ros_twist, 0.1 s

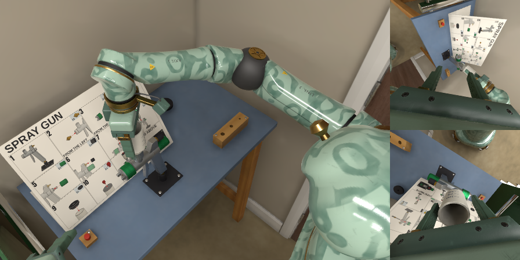R 576 -82 274, 0 -1 -100, -49 87 -1, 76. L 475 195 326, 39 -66 -64, 59 -35 73, 60. Base. Camera 200 260 905, 32 -54 -78, -86 -51 0

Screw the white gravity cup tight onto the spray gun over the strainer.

right_twist: {linear: {x: -0.006, y: -0.005, z: 0.001}, angular: {x: 0.01, y: 0.01, z: 1.52}}
right_gripper: {position: 0.076}
left_twist: {linear: {x: 0.000, y: 0.000, z: 0.000}, angular: {x: 0.00, y: 0.00, z: 0.00}}
left_gripper: {position: 0.060}
cmd_vel: {linear: {x: 0.000, y: 0.000}, angular: {z: 0.00}}
